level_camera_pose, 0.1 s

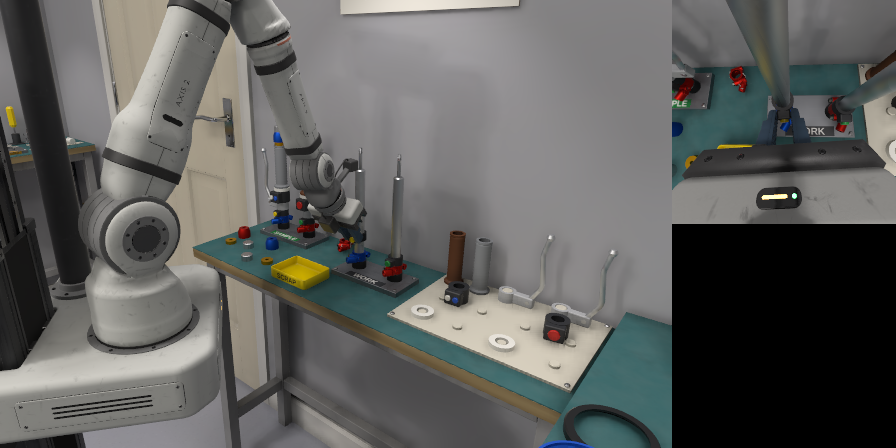R 35 407 1019, 36 79 50, 80 1 -60, 19. Camera 499, 0 35 94, 100 0 0
R509602505536579550580501440019

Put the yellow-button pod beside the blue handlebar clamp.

R508607505540579546576500435010
